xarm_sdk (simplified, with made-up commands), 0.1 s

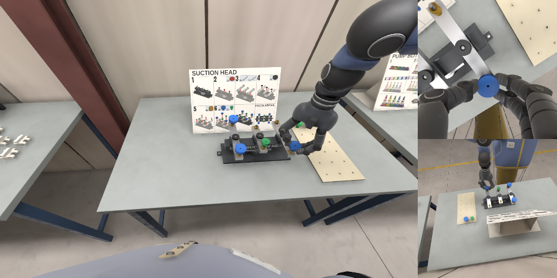R 522 -246 146, 0 -1 -100, -44 -90 1, 20, tips 0 -22 175, 15 21 177, -15 20 178. Base. Camera 132 6 578, 65 11 -75, 16 -99 0
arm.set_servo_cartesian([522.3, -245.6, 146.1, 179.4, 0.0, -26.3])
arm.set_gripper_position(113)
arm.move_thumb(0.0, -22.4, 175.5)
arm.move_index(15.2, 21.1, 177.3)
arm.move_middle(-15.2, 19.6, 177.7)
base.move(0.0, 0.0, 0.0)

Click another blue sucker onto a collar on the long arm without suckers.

arm.set_servo_cartesian([521.7, -244.7, 140.1, 179.6, -0.1, -26.3])
arm.set_gripper_position(35)
arm.move_thumb(0.0, -1.3, 166.6)
arm.move_index(15.2, 3.3, 170.3)
arm.move_middle(-15.2, 0.6, 170.7)
